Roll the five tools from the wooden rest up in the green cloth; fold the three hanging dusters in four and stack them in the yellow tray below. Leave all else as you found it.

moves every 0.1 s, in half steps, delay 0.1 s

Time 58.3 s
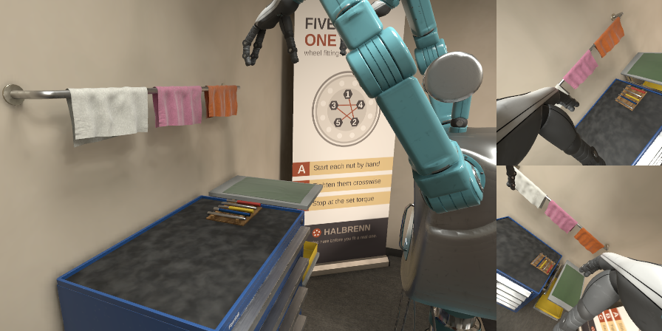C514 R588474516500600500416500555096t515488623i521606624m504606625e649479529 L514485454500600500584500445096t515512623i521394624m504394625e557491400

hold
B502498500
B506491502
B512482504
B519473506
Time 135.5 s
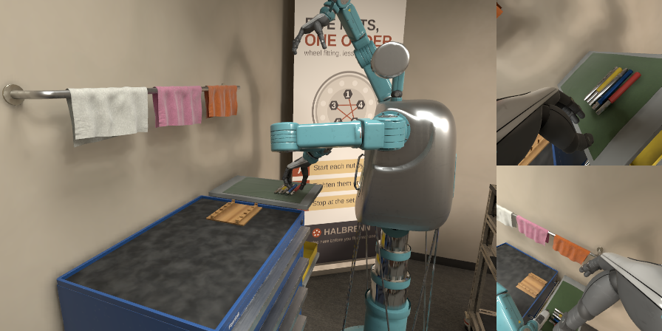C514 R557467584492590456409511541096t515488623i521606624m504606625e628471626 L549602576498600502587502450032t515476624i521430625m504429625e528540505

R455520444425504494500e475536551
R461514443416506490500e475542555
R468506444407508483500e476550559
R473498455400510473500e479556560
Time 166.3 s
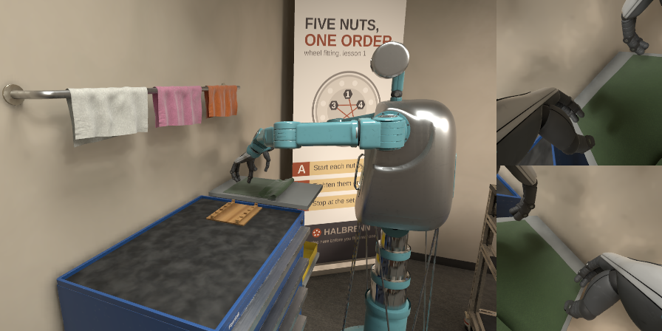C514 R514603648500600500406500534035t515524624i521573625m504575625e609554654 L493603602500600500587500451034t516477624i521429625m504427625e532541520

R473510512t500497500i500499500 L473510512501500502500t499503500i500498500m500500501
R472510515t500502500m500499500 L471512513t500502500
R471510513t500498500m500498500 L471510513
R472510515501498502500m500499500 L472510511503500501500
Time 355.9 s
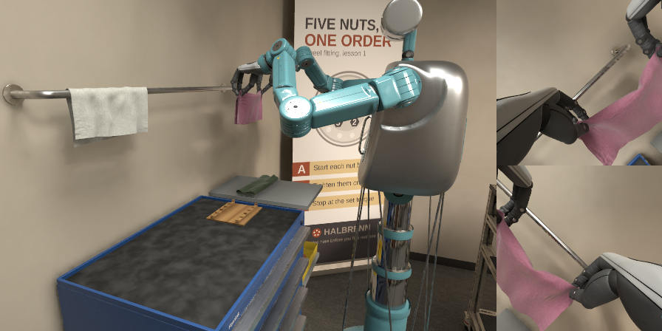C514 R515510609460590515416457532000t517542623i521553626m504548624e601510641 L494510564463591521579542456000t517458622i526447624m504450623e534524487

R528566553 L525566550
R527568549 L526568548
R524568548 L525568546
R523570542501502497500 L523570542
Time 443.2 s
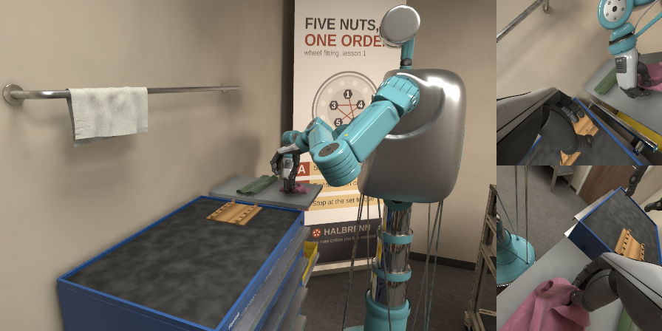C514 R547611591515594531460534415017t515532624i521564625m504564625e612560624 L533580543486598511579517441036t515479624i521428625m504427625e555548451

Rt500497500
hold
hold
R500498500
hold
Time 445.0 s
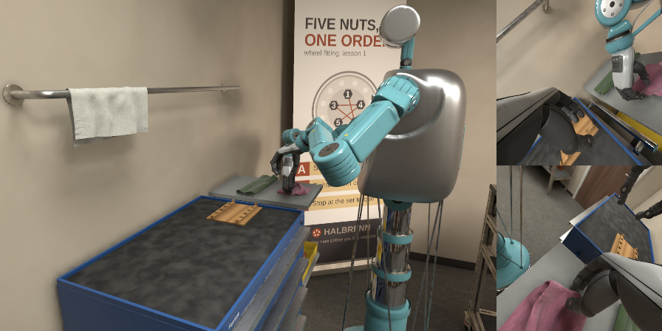C514 R545608587512596525458528413026t515526624i521568626m504568626e612560624 L533580544486598511579517441036t515479624i521428625m504427625e555548451

R503468503490512507500
R505460506488514508500
R509458509488516508500
R509456511488518508500
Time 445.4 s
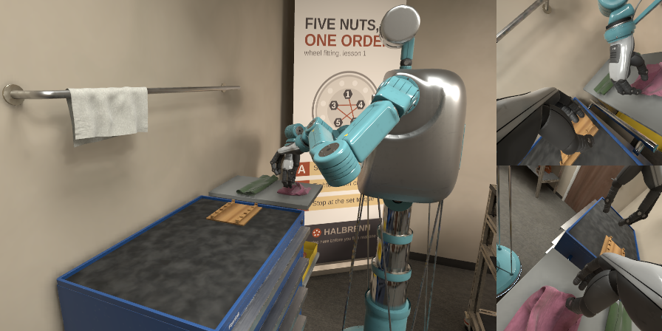C514 R546600587508598517449519416026t515526624i521568626m504568626e617562628 L533580544486598511579517441036t515479624i521428625m504427625e555548451

R509460516488520508500 L502500504
R511464519490522507500 L501502508
R513472523492524506500t500505500i500494500m500494500 L505504515t500495500i500506500m500505500
R518478529492528506500 L505506522t500489500i500511500m500511500
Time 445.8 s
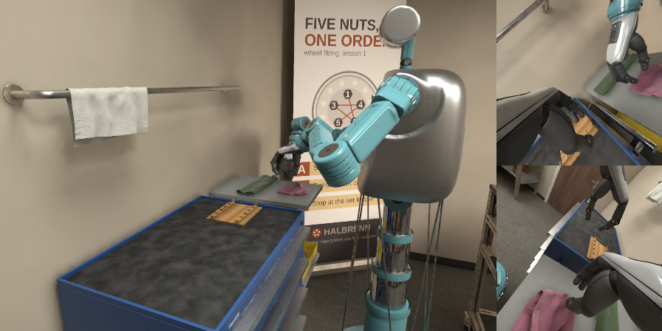C514 R548592590505600508436509424026t515526624i521568626m504567626e623563633 L533580545486598511579517441036t515479624i521428625m504427625e555549453

R521486537494532507500t500505500i500494500m500494500 L508508527497500499500t500489500i500512500m500511500
R522494543496534506500t500504500i500496500m500496500 L510510533t500491500i500506500m500505500
R522498545498534505500t500500499i500498500m500499500 L510510537499498498500t500497500i500504500m500504500e490522546
R523498547498536505500t500505499i500495499m500497499 L511510539499498498500t500498500m500503500
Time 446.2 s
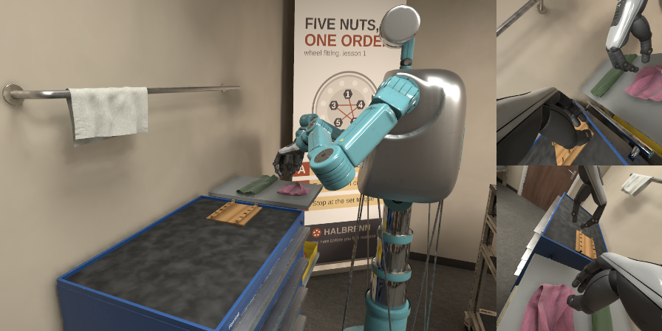C514 R552589598501600503419503441014t515532624i521561626m504561626e633567637 L535582551487599510579516441014t515467624i521439626m504438625e553554461

R523498547498536505500t500501500i500499499m500499499 L511510539i500503499m500501500
R523500547498536505500t500501500i500498499m500498499 L511510539497500499500t501494498i500506498m500502499
R523500547499536507500t501505499i500496499m500498499 L511510539497498497500t500500499i500501500m500501500
R523498547499536507500t501509497i500494498m500497499 L513510538t500497499i500502499
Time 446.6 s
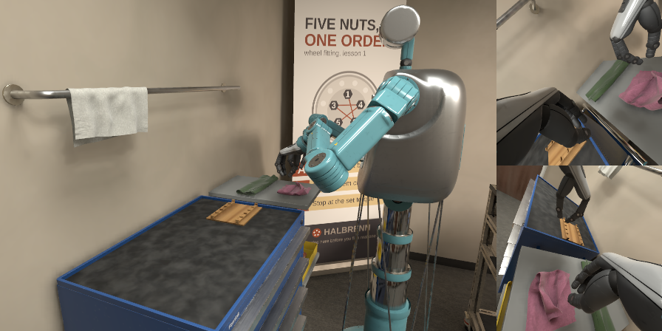C514 R557589608497600502407498464010t515534624i521558625m504559625e644570640 L538584559488599508580514442007t516464623i521444624m504440625e553559471

R523498547498536505500 L511510539t500495499i500503499m500502499
R523500547498538505500t499496501i500504501m500502501 L511510539499498498500t500493499m500503499
R522500545498536505500 L512510536m500502499
R524500544498534505500t499494503 L512510536499500498500t499505502i500495502m500498501
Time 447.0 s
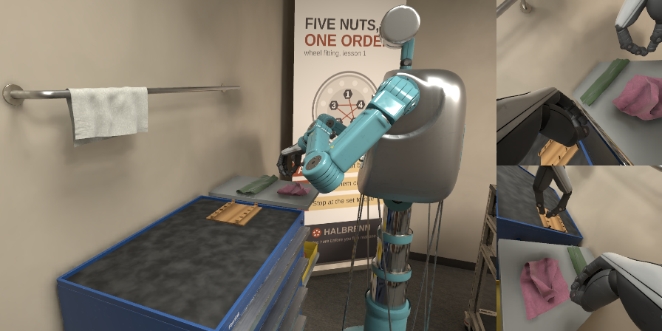C514 R562589618493600501401493491003t516539622i521555624m504558624e653571640 L540586567490599507581512443000t516459622i521446624m504443624e553562481

R522498538498532505500 L510510533499500498500
R517498532500526504500 L508508527m500498501
R512500526499520503500 L505506520
R507500516499514503500 L502504514
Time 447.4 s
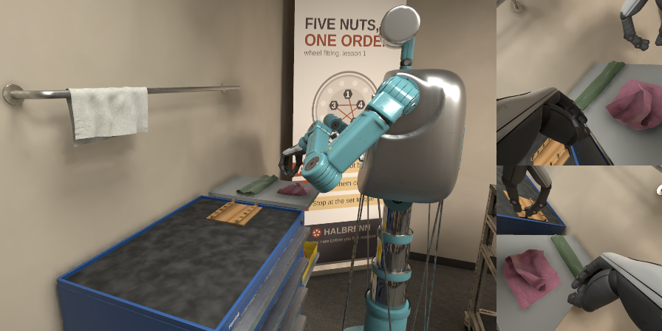C514 R566589625490599502401490512010t515534625i521559625m504559625e659573639 L542588574491599506581511443009t515465624i521441626m504441625e554564487

R504500509 L501502508499500498500
hold
hold
hold
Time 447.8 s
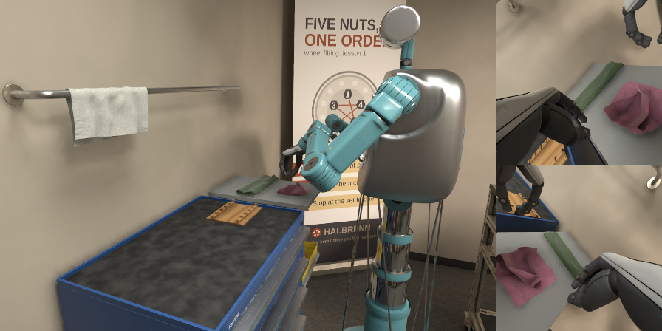C514 R567589627489599502402489517010t515534625i521559625m504559625e660573639 L542589575491599506581510443009t515465624i521441626m504441625e554564489

R498504495499502498500t500502499i500499500m500499500 L498498496
R495506489499504498500t501507498 L499498492e493494490
R490510478501506497500t500503500m500498500 L495498485
R486516469501508497500t500503500m500499500 L490498478
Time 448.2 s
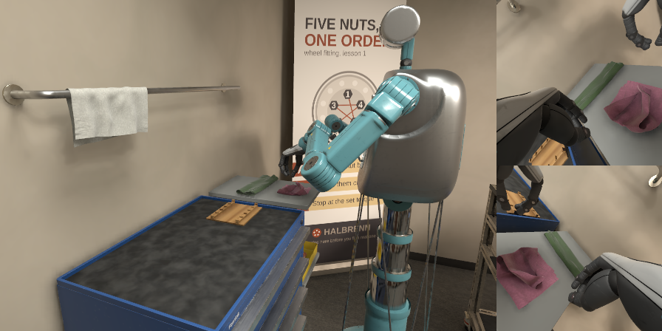C514 R566590625490600502402490519004t515539624i521558625m504558625e658574637 L542588573491599506581510443009t515465624i521441626m504441625e553563487

R480522461498510496500t501507498i500495499m500497499 L489498470
R478524455498512496500t500499500i500499500m500498500 L487496466500502500500
R476526452500512496500t500502500m500499500 L487496466
R475526450499512494500t500505499i500498499m500498500 L486494465500502500500
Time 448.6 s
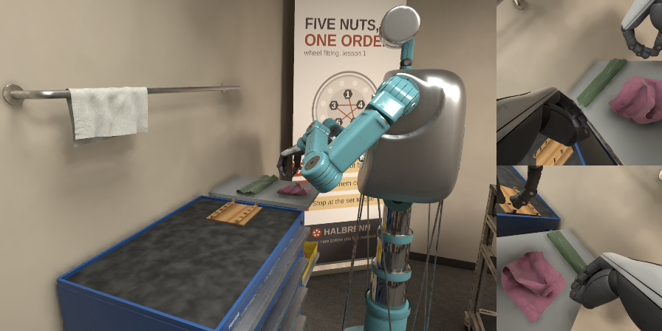C514 R561595616493600502404493527001t515540624i521556625m504556625e652578628 L539587567491599506581511442009t515465624i521441626m504441625e553562479

R475526450498512495500t500499500i500501500m500499500 L486494465
R476524452498512496500t500496501i500500501m500500501 L486496465500502500500
R478524455500510496500m500501500e471502469 L488496468
R482524460500510496500e471496489 L490496474
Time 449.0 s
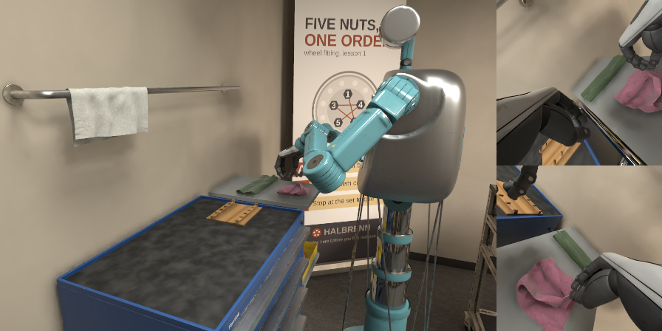C514 R556600606497600501406497535002t515539624i521556626m504556625e644580620 L537586560491599506580511441009t515465624i521441626m504441625e553559471

R485524472499508498500e476492504 L494498481
R488524479499506498500e483492510 L496498486
R494522487499504498500e491496504 L497498493
R497522493
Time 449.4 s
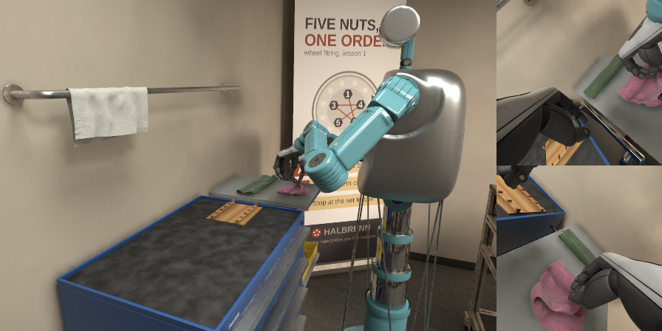C514 R554605601499600501408499540003t515538624i521556626m504556625e640578620 L535586556491599506580511441009t515465624i521441626m504441625e553557467

R498520495497502499500
R498520495
R498520495500502500500
R498520495
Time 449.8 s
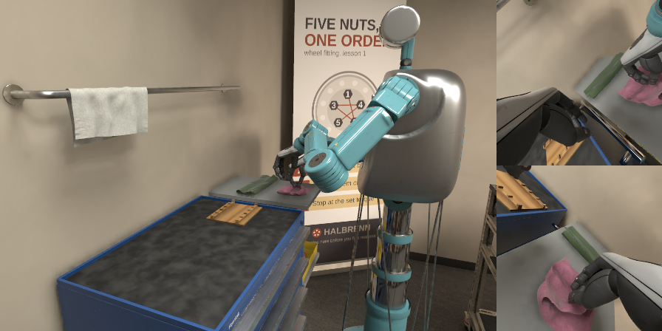C514 R553610600500600501409500541003t515538624i521556626m504556625e641579619 L535586556491599506580511441009t515465624i521441626m504441625e553557467

R498518495500502500500
R498516495
R498510496
R499506498
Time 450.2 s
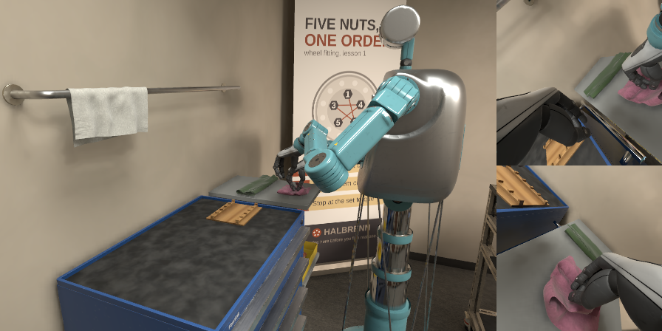C514 R553613599500600501409500542003t515538624i521556626m504556625e641579617 L535586556491599506580511441009t515465624i521441626m504441625e553557467

hold
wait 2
R501500502t500497500i500503500m500503501
R500500504
R500500504t500495500i500505500m500505500
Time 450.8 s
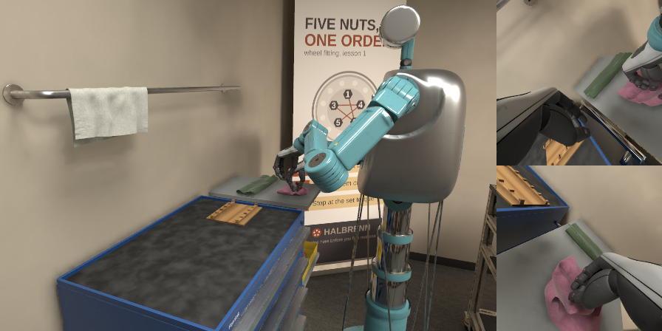C514 R553613599500600501409500542005t515537624i521557626m504557625e641579618 L535586556491599506580511441009t515465624i521441626m504441625e553557467

R500500504t500498500i500502500m500502500
R500500504t500495500i500505500m500505500
R500500504t500498500i500502500m500502500
R500500504t500494500i500506500m500506500
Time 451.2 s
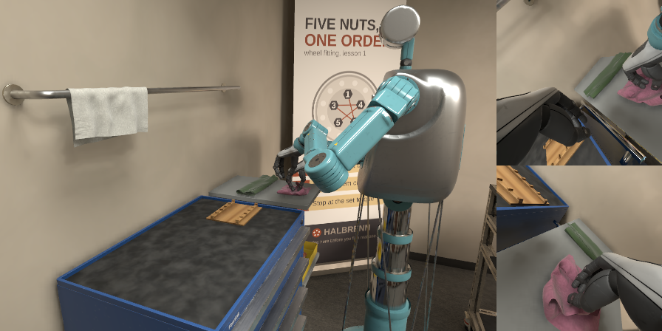C514 R553613600500600501409500542014t515533624i521561626m504562625e641579618 L535586556491599506580511441009t515465624i521441626m504441625e553557467

Rt500498500i500501500m500501500
R500500504t500493500i500506500m500506500
Rt500498500i500502500m500501500
R500500504t500493500i500507500m500507500
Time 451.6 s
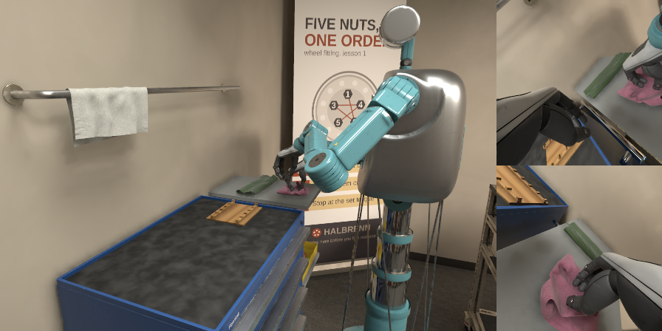C514 R553613601500600501409500542024t515528624i521566626m504566625e641579619 L535586556491599506580511441009t515465624i521441626m504441625e553557467

R500500504t500499500i500501500m500501500
Rt500493500i500506500m500507500
R500500504t500498500i500501500m500501500
Rt500493500i500507500m500507500
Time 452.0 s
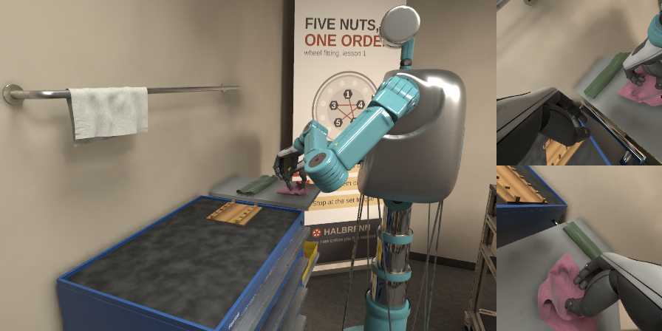C514 R553613601500600501409500542033t515523624i521571626m504571625e642579619 L535586556491599506580511441009t515465624i521441626m504441625e553557467

R500500504t500499500i500501500m500501500
Rt500494500i500507500m500506500
R500500504t500498500i500501500m500501500
Rt500493500i500507500m500507500
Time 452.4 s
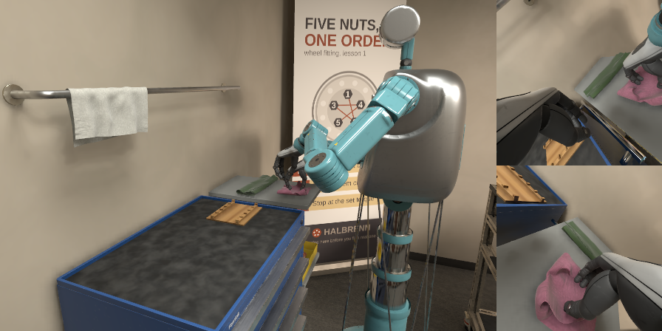C514 R553613602500600501409500542042t515519624i521575626m504575625e642579619 L535586556491599506580511441009t515465624i521441626m504441625e553557467

R500500504t500498500i500501500m500501500
R502500504t500494500i500506500m500506500
R502500504t500499500i500501500m500501500
R500500504t500493500i500507500m500507500
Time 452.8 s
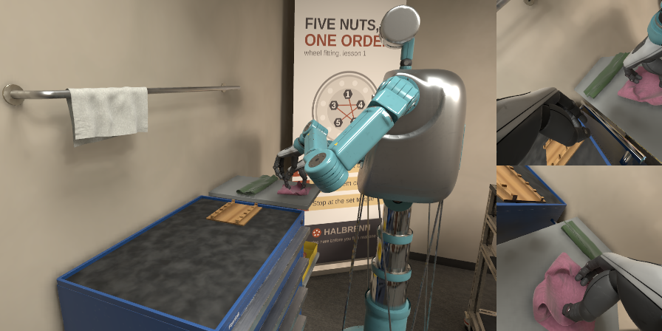C514 R553613603500600501409500542051t515514624i521580626m504580626e642579620 L535586556491599506580511441009t515465624i521441626m504441625e553557467

Rt500498500i500501500m500501500
R500500504t500493500i500506500m500506500
R500500504t500498500i500502500m500502500
R500500504t500493500i500507500m500507500
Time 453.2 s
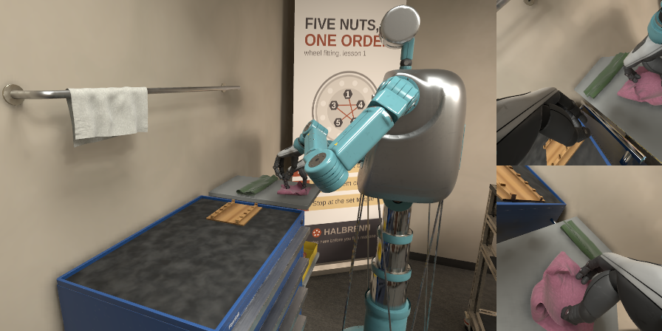C514 R553613604500600501409500542060t515509625i521584626m504584626e642579620 L535586556491599506580511441009t515465624i521441626m504441625e553557467

R500500504t500498500i500502500m500502500
Rt500493500i500507500m500507500
R499500503t500497500i500503500m500503500
R500500504t500492500i500508500m500508500
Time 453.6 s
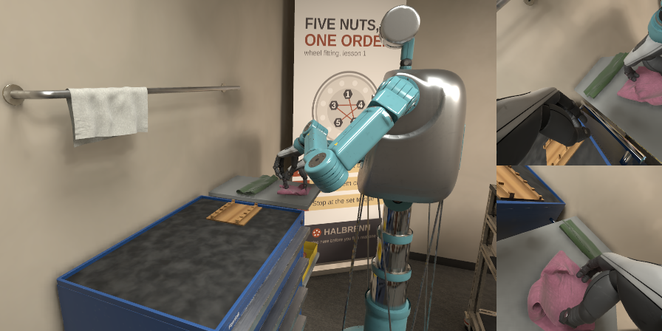C514 R553613604500600501409500542071t515504625i521590626m504590626e642579621 L535586556491599506580511441009t515465624i521441626m504441625e553557467

Rt500496500i500503500m500503500
R500500504t500492500i500508500m500508500
R500500504t501496500i500504500m500504500
R500500504t501492499i500506499m500508499
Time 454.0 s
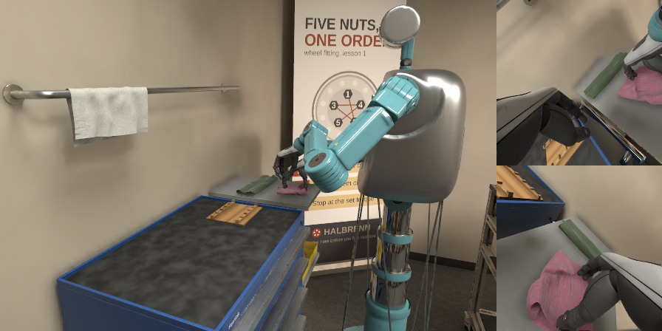C514 R553613605500600501409500542086t515496625i521598626m504597626e642579621 L535586556491599506580511441009t515465624i521441626m504441625e553557467

Rt500496499m500504499
R500500504t500493498i500507498m500507499
Rt500496499m500505500
hold
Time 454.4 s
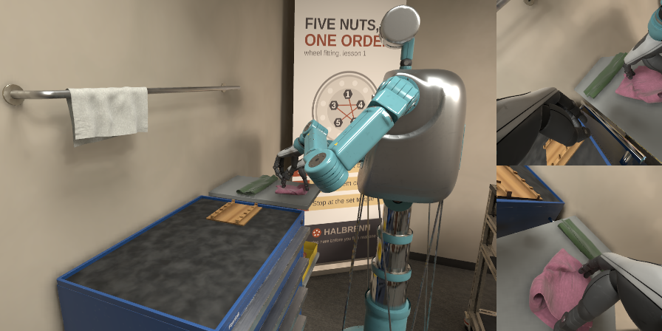C514 R553613606500600501409500542096t515490623i521604625m504604625e642578622 L535586556491599506580511441009t515465624i521441626m504441625e553557467

Ri500501500
hold
hold
R501496502
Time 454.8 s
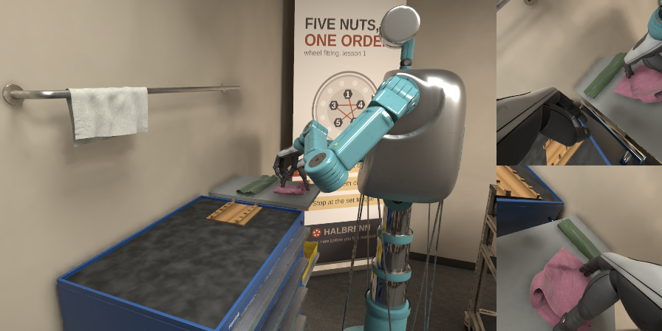C514 R553613606500600501409500542096t515488623i521606624m504607625e642578622 L535586556491599506580511441009t515465624i521441626m504441625e553557467

R501492502
R501486502
R503480501
R503474503
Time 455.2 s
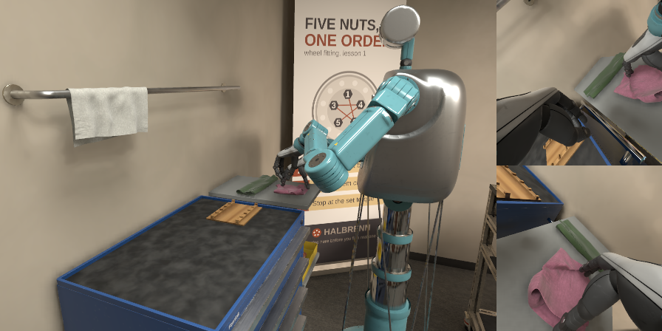C514 R553610607500600501409500542096t515488623i521606624m504607625e642578622 L535586556491599506580511441009t515465624i521441626m504441625e553557467

R505470506t500502501i500497501m501497500
R508468514500496500500t500508501i500492501m501491500
R513466518501494502500t500512501i500489501m500487500
R520466526502492504500t500513501i500487500m500487500e516490536
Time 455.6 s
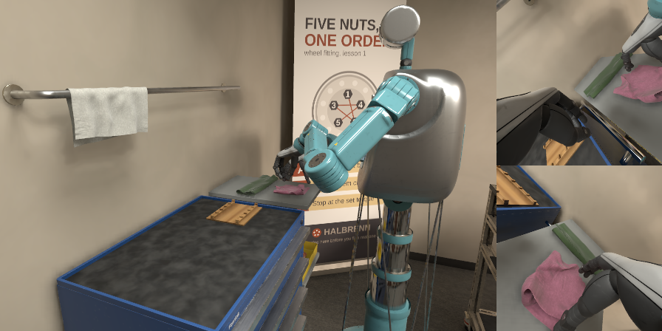C514 R555604609499600501408499540090t515493624i521598626m504599625e643577625 L535586556491599506580511441009t515465624i521441626m504441625e553557467

R525466530502488504500t500510501i500489500m500488501
R526464534500486504500i500488500m500488500
R526466534500486504500t500502499i500488500m500488500 L500500500
R525472530502488504500t500501498i500488500m500488500
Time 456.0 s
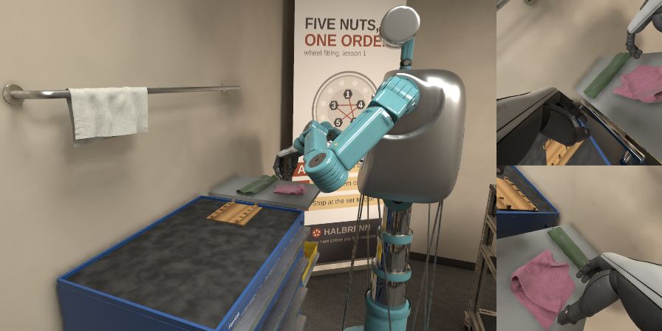C514 R560596616496600501405495531064t515504626i521583626m504583625e649574634 L535586556491599506580511441009t515465624i521441626m504441625e553557467

R520478526502492504500t500506499i500495500m500495500
R515484518501494502500t500509499i500495500m500495500
R509490511t500510500m500497500
R503494507500498500500t500510500
